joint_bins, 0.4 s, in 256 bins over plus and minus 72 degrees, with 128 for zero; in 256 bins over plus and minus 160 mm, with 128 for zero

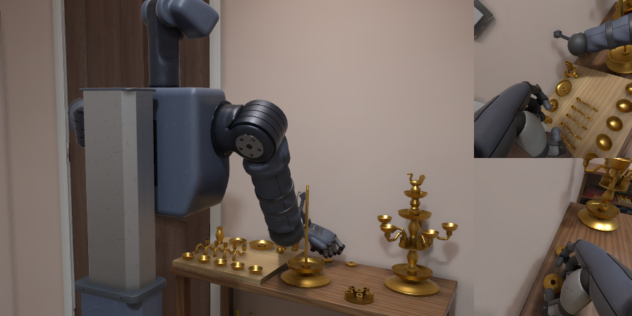R joints 35 0 -26 58 -32 -84 128, 666 -212 26, 50 -3 -87, -6 -100 0, 24, tips 16 20 108, 17 73 107, 6 44 73, -10 40 65, -21 39 59. L joints 98 53 -105 129 -123 57 -123, 461 120 243, 0 0 -100, -86 50 0, 19, tips 17 -23 106, 17 -70 107, 6 -43 74, -10 -40 66, -21 -39 60. Torso joints 726. Base. Camera -876 -654 529, 89 45 -12, 45 -89 0

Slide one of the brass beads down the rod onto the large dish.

128 128 128 128 128 128 128 78 127 121 129 127 135 130 128 128 130 128 128 130 128 128 130 128 128 128 128 128 128 128 49 128 128 128 128 128 128 128 128 128 128 128 128 128 128 128 128 128 128 128
